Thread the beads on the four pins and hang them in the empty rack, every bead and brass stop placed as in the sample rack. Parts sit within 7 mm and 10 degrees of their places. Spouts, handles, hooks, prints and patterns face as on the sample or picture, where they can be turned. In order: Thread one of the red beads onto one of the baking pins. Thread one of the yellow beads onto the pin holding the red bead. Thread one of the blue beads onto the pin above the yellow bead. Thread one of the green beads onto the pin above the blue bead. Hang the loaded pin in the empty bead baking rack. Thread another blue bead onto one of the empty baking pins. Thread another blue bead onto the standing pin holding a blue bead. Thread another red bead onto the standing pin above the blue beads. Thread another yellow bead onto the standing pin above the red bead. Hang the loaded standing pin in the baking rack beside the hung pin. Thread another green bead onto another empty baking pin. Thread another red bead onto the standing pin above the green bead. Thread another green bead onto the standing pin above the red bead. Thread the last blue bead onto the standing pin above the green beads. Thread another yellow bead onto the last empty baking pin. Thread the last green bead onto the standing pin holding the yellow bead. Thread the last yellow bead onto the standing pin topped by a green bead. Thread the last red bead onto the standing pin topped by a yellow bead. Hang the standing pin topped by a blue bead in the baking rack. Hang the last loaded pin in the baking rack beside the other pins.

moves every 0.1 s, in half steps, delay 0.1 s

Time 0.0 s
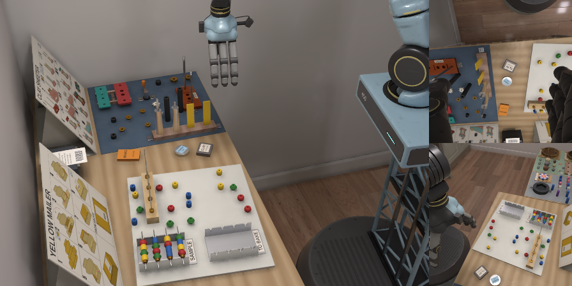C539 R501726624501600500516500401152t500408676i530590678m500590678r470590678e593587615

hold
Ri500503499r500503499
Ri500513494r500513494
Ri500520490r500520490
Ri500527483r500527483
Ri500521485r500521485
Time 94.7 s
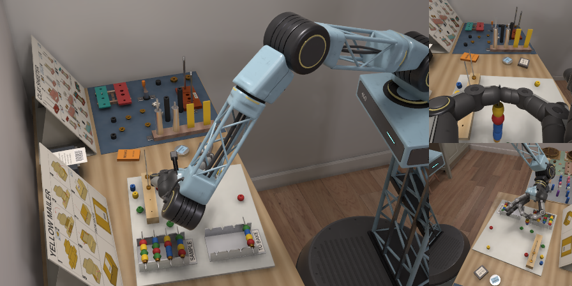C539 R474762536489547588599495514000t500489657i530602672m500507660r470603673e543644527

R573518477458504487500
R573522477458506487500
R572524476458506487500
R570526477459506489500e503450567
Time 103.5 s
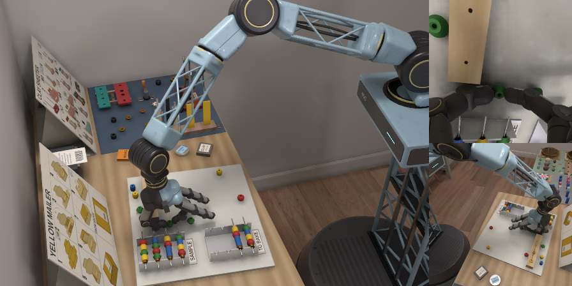C539 R465799523516599506593483532013t500479657i530618662m500515660r470615665e522659579

R497466505500502500500i500492506r500495503
R492448516500504500500i500492505r500496503
R483434532500506500500i500492505r500493504
R472420549500508500500i500492505
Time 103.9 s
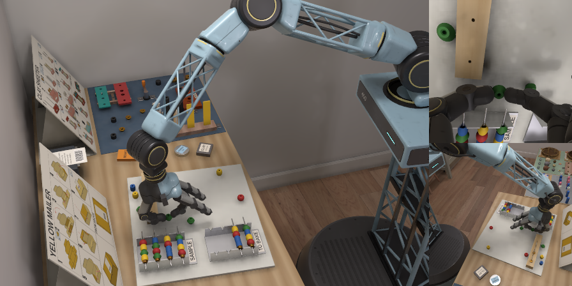C539 R463790526516599506594483530013t500479657i530608669m500515660r470609670e524653582

R466416559498508499500i500492505r500497502
R463416567498508499500i500492505r500495502
R461420570500508500500i500492504
R458422573500508500500
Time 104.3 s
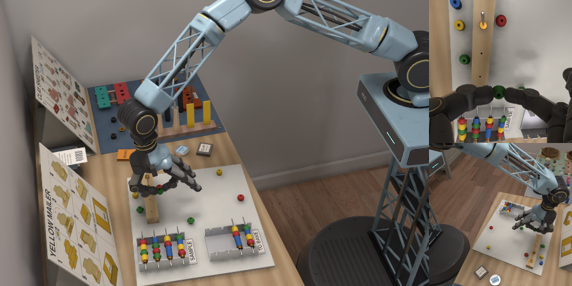C539 R456774539516599504595484525013t500479658i530599675m500515660r470601674e527645591

R460426572501508498500i500496502r500495502
R460434572501508498500m500495498r500495502
R465448560500506500500
R473466547500504500500
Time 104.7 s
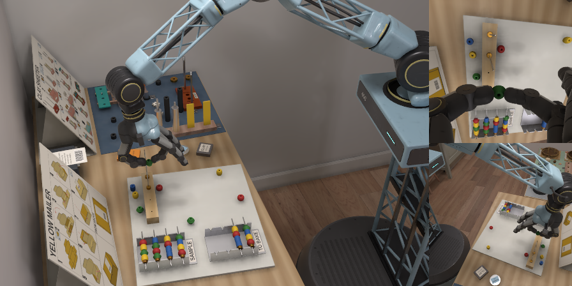C539 R448760553516599503597483520013t500479658i530595676m500515660r470596676e530642597

R486484529
R492494512
hold
hold
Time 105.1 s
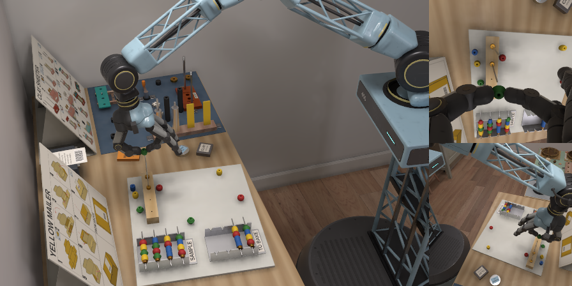C539 R446758556517599503597483519013t500479658i530595676m500515660r470595676e530642599

hold
R502512501
R504524501
R504530501
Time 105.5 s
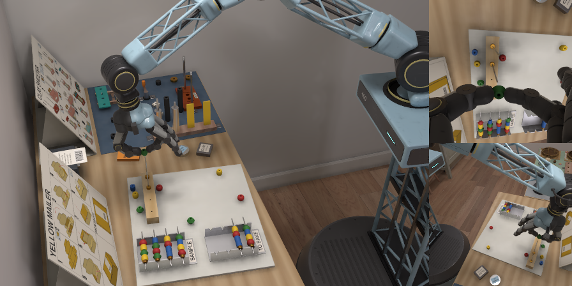C539 R446760556517599503597483519013t500479658i530595676m500515660r470595676e529643599

R503526499
R501522498
R500524500
R500534500
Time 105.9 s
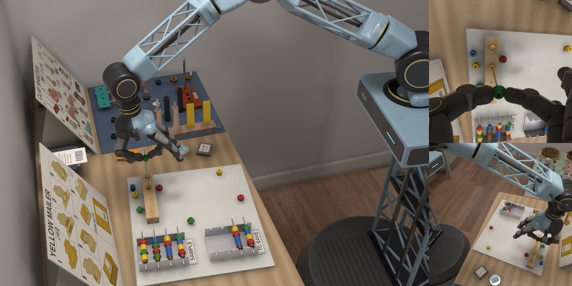C539 R447765556517599503597483519013t500479658i530595676m500515660r470595676e528645598

R502546501
R500558500
R500570500
R500574500
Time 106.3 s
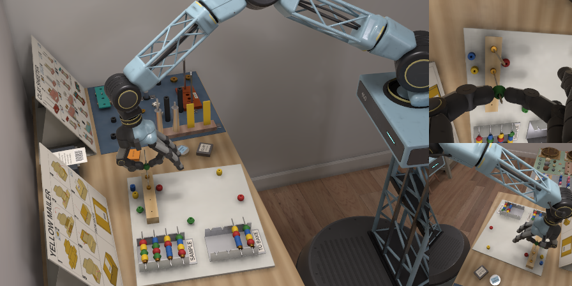C539 R447776556517599503597483519013t500479657i530595676m500515660r470595676e525651598

R500574500
R500560500
R500546500m500496498
R500524500t500501500m500499500
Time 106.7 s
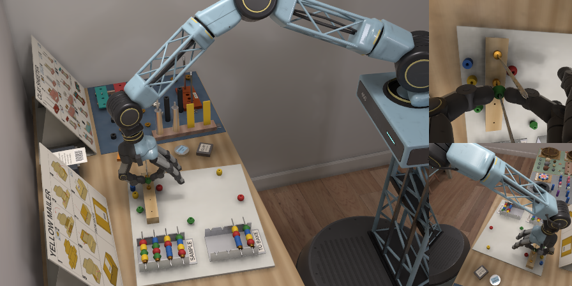C539 R446789556517599503597483519013t500479657i530595676m500515660r470595676e522659597

Rt500499500m500501500
hold
Rt500498500m500501500
Rm500502500
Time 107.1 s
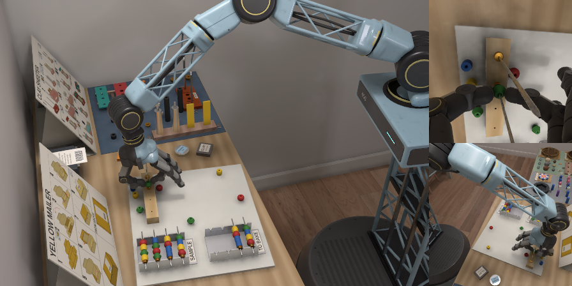C539 R447790556517599503597483519015t500478658i530595676m500516660r470595676e522659597

Rt500496500i500512493m500506500r500512494
Rt500493500i500517491m500509500r500517491
Rt500495500i500523486r500517490
Ri500516489r500516489
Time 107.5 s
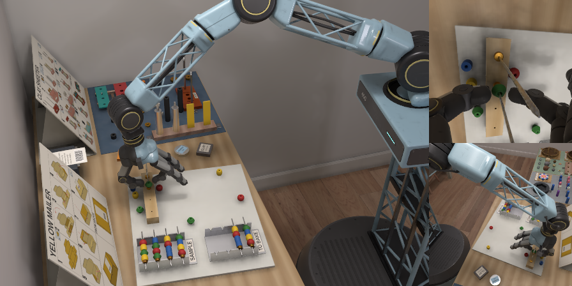C539 R447790556517599503597483519028t500473658i530612667m500524660r470610668e522659597

Ri500510492r500513490
Ri500506494r500509493
Ri500504496r500505496
Ri500503497r500503498
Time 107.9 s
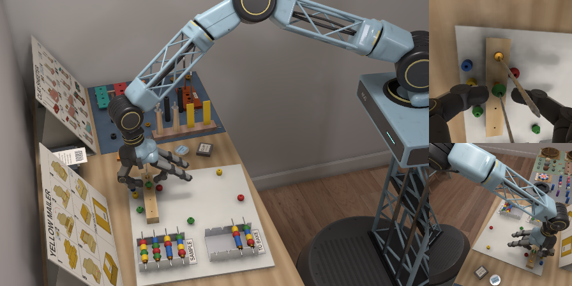C539 R447790556517599503597483519031t500471657i530622659m500525660r470623658e522659597

hold
hold
R500484500
R500466500r500501499
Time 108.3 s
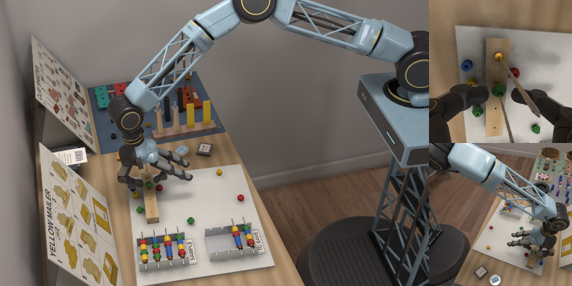C539 R447790556517599503597483519031t500471658i530624657m500525660r470624658e522659597

R500440500501500503500
R503422499
R501400498501500503500
R502394501498500503500r500502498
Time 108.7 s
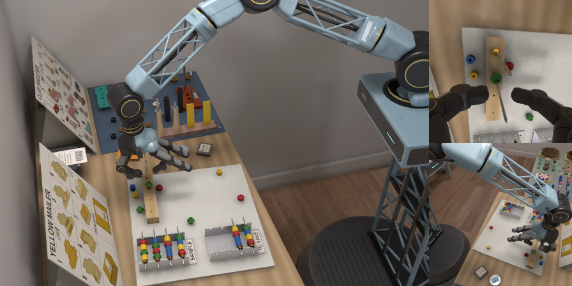C539 R447775556515599504597485519031t500471658i530624657m500525660r470623658e526649598

R512408501
R529430500499500502500
R554460495
R577484493501500503500
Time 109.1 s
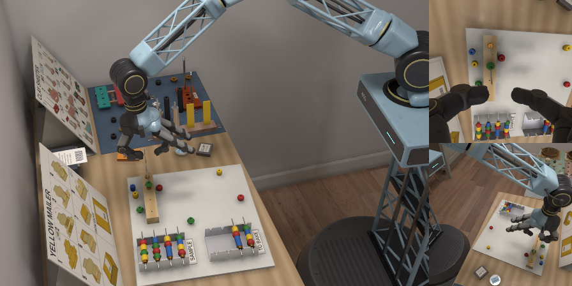C539 R452760556512599503597487519031t500471658i530624657m500525660r470623659e533635600

R598508493
R606520492498500503500
R609532491
R605536493498500503500
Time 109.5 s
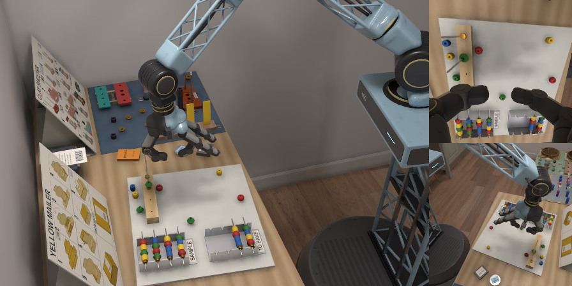C539 R472763554510600502598490519031t500471658i530624657m500525660r470623659e542623603

R604542492
R602546491499500502500
R600552490499500502500
R599554492498500503500
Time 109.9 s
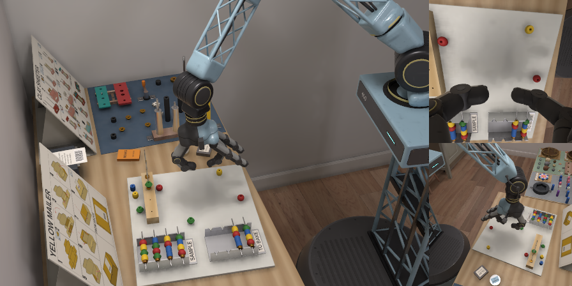C539 R493772552507600502598493519031t500471658i530624657m500525660r470623659e547617601

R597558492
R591562493501500503500
R581568494501500503500
R571568494
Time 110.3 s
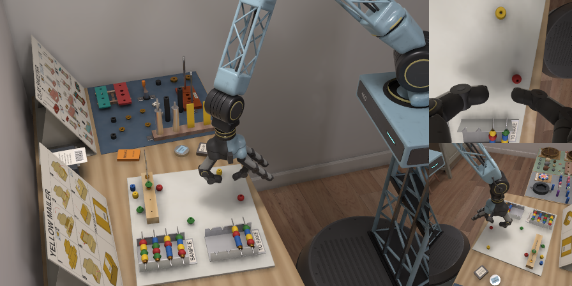C539 R511785551504600501598495519031t500471658i530624657m500525660r470623659e547616593

R548558496499500502500
R526542498
R510522499
R503508499
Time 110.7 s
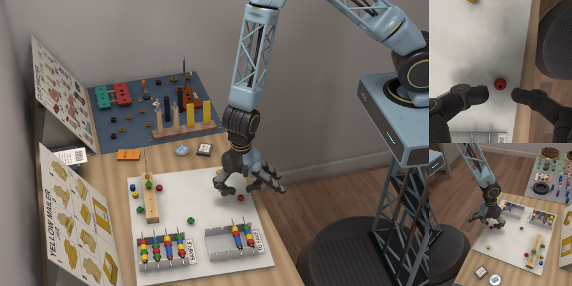C539 R518794551504600501598496519031t500471658i530624657m500526660r470623659e544619586

hold
hold
hold
R500510500
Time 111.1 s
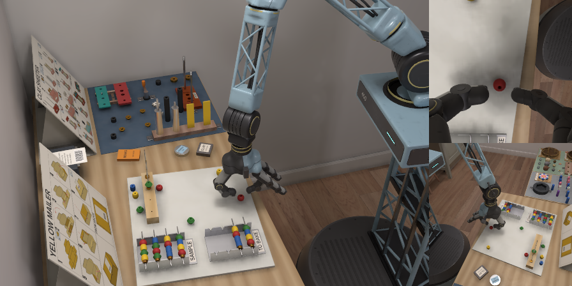C539 R518794551504600501598496519031t500471658i530624657m500526660r470623659e543619586

R500522500
R500526500
R500520500
R503512499
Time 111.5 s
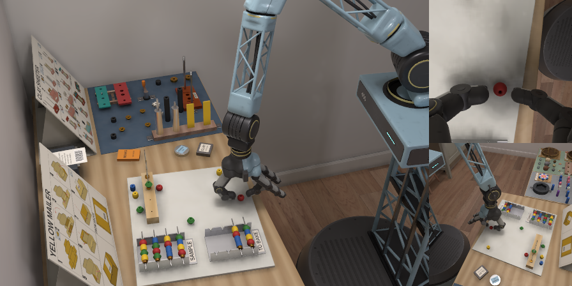C539 R518799551504600501598496519031t500471658i530624657m500526660r470623659e541622584

hold
hold
Rt500502500m500498500r500502498
Rt500505500m500494500
Rt500509500m500491500
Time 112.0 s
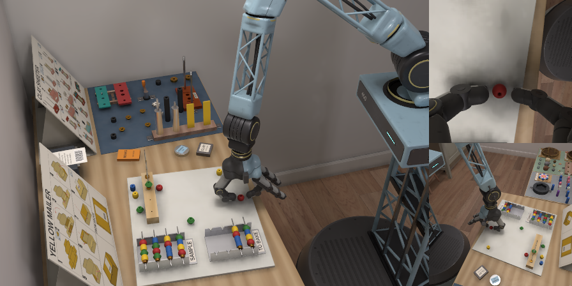C539 R518799550504600501598496519029t500472658i530624657m500525660r470622659e541622583

Rt500510500m500495500
Rt500503500m500495499
Rt500502500m500496500
Rt500497499i500500501m500497498r500502498
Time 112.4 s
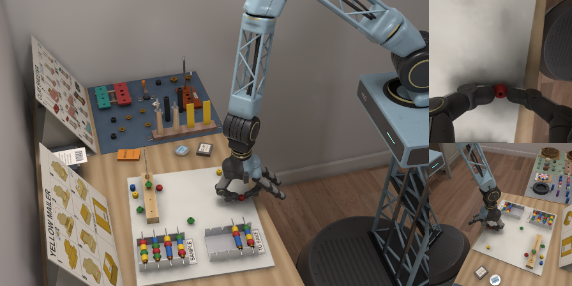C539 R518799550504600501598496519015t500480658i530624657m500518660r470622660e541622583

Rt500500498i500495504m500495497r500499501
R499498502i500493506r500494505
R499488502t500503499i500492506m500495499r500492507
R494476501i500492506r500491507
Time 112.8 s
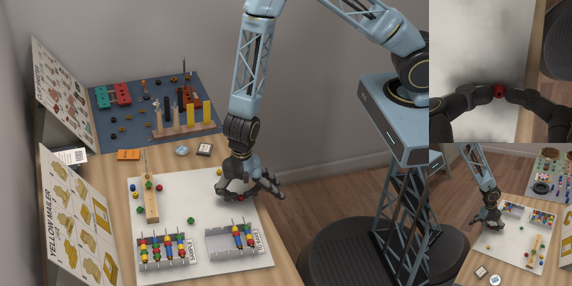C539 R518799551504600501598496519014t500478657i530619661m500516659r470618663e541622584

R476464501t500504499i500492506r500493505
R450456503i500492505m500495498r500495503
R423448507t500505498i500492505r500497502
R408442508i500492505m500494497r500496503
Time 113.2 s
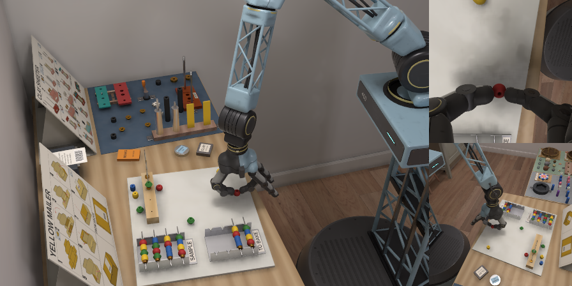C539 R511792551504600501598496519014t500479658i530609668m500516660r470609670e543619592

R401440508i500492505r500495503
R398442509t500504498i500492504r500498501
R398444509i500492504
R396444508i500494503r500498501
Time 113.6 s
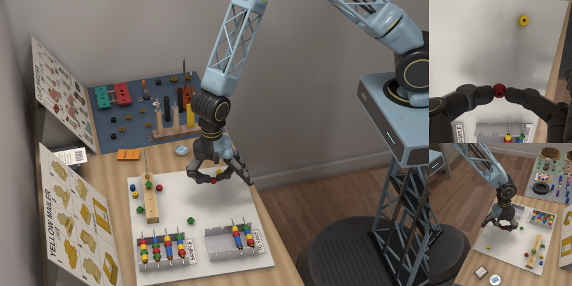C539 R492780553504600501598496519014t500479658i530600674m500516660r470605672e543621601

R396444508
R396444508
R398448509r500497501
R397450506
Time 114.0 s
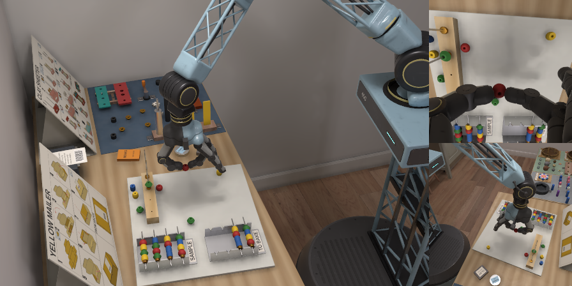C539 R471768554504600501598496519014t500479658i530595676m500516660r470603673e540626604

R399452507r500497501
R406456507r500496502
R426470506r500495502
R449484504
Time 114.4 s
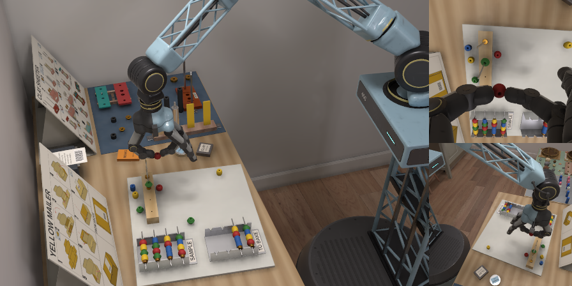C539 R451759556505600500598495519014t500479658i530595676m500516660r470598675e535633603

R473496501
hold
hold
hold
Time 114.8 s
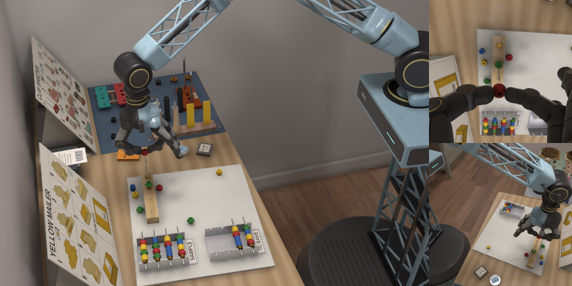C539 R446758556504600501598496519014t500479658i530595676m500516660r470595676e534635602

R502512501
R502524501
R501530498
R501526498
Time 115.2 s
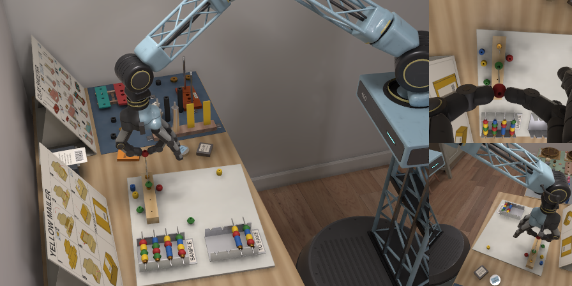C539 R446761556504600501598496519014t500479658i530595676m500516660r470595676e533636602

R501524498
R500528500
R500542500
R502558501
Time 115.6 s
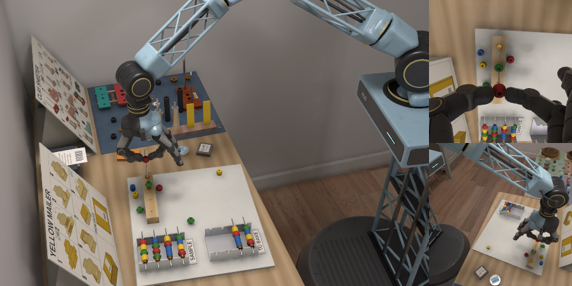C539 R446767556504600501598496519014t500479658i530595676m500516660r470595676e531639602

R502572501
R500576500
R500566500
R500550500t500503499m500495498r500499500
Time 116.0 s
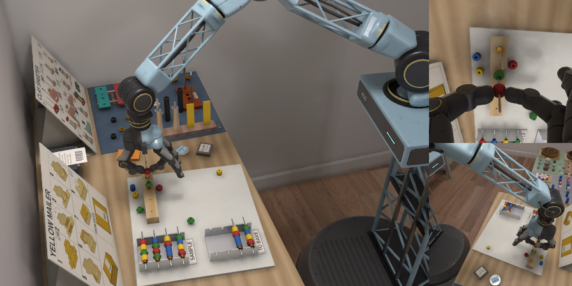C539 R447779556504600501598496519014t500479658i530595676m500516660r470595676e528645601

R502528501t500501499m500498499r500499500
Rt500499500m500501500r500501500
Rr500501500
Rt500499500m500502500
